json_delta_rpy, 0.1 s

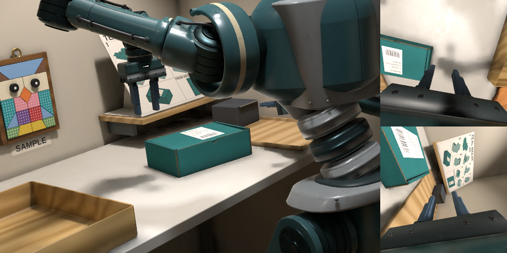R 430 -133 946, 98 9 -16, 16 3 99, 40. L 431 216 981, 1 0 -100, -10 99 0, 42. Base. Camera -955 792 1273, 87 -43 -23, -47 -88 -12

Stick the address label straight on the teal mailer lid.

{"done": true}
